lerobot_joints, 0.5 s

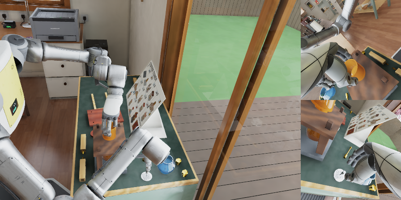R joints 37 39 -22 99 77 -85 -37, 643 -213 86, 0 0 -100, 22 98 0, 28, tips 15 28 134, 26 73 135, 7 73 135, -11 43 72. L joints 69 32 -57 117 88 -69 -12, 487 -90 200, 0 0 -100, 26 97 0, 50, tips 13 -16 134, 25 -82 135, 7 -83 136, -11 -47 60. Torso joints 722. Base. Camera 452 -827 866, 22 79 -57, 97 -21 9
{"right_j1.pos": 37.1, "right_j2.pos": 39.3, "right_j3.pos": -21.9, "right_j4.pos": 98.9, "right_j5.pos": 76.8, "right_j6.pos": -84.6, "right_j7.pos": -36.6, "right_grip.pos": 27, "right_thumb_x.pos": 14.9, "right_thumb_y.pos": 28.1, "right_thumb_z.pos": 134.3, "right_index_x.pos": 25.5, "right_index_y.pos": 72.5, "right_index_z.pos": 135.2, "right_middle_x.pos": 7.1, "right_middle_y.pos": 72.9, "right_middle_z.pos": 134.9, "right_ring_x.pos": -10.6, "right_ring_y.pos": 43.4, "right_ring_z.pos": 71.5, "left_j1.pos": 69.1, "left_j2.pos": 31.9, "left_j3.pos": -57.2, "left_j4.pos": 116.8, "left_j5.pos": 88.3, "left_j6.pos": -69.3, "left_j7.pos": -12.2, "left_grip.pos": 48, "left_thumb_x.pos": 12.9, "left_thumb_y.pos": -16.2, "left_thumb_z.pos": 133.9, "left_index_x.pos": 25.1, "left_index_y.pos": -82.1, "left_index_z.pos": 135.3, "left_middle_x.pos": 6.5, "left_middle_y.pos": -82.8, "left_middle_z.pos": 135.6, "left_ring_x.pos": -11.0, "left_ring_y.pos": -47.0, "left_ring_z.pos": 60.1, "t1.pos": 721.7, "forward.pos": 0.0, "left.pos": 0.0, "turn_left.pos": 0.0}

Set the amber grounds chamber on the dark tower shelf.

{"right_j1.pos": 37.1, "right_j2.pos": 39.3, "right_j3.pos": -21.9, "right_j4.pos": 98.9, "right_j5.pos": 76.8, "right_j6.pos": -84.6, "right_j7.pos": -36.6, "right_grip.pos": 27, "right_thumb_x.pos": 14.8, "right_thumb_y.pos": 28.9, "right_thumb_z.pos": 134.0, "right_index_x.pos": 25.6, "right_index_y.pos": 72.7, "right_index_z.pos": 135.3, "right_middle_x.pos": 7.2, "right_middle_y.pos": 73.1, "right_middle_z.pos": 135.0, "right_ring_x.pos": -10.6, "right_ring_y.pos": 44.1, "right_ring_z.pos": 71.1, "left_j1.pos": 68.2, "left_j2.pos": 31.6, "left_j3.pos": -58.0, "left_j4.pos": 116.5, "left_j5.pos": 87.2, "left_j6.pos": -68.8, "left_j7.pos": -12.8, "left_grip.pos": 34, "left_thumb_x.pos": 13.0, "left_thumb_y.pos": -38.2, "left_thumb_z.pos": 129.9, "left_index_x.pos": 24.7, "left_index_y.pos": -72.2, "left_index_z.pos": 134.2, "left_middle_x.pos": 7.2, "left_middle_y.pos": -72.0, "left_middle_z.pos": 133.2, "left_ring_x.pos": -11.0, "left_ring_y.pos": -47.1, "left_ring_z.pos": 60.1, "t1.pos": 721.7, "forward.pos": 0.0, "left.pos": 0.0, "turn_left.pos": 0.0}
